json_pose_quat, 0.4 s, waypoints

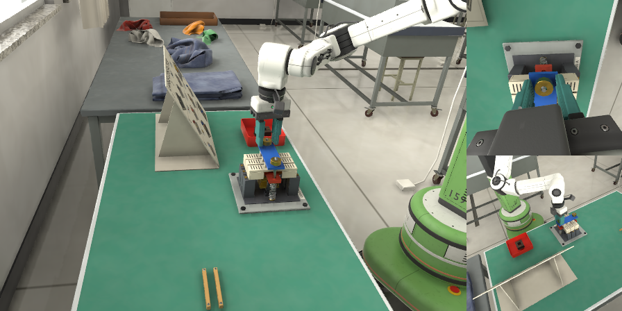R 815 -159 136, 0 0 -100, -98 22 0, 35. Base. Camera 1410 636 639, -46 -74 -49, -86 50 4
{"arm": {"position": [0.815, -0.159, 0.136], "rotation": [0.002, 0.624, -0.781, 0.000], "gripper": 0.035}, "base": [0.000, 0.000, 0.000]}

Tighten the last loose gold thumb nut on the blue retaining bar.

{"arm": {"position": [0.815, -0.160, 0.136], "rotation": [0.002, 0.892, -0.452, 0.002]}}
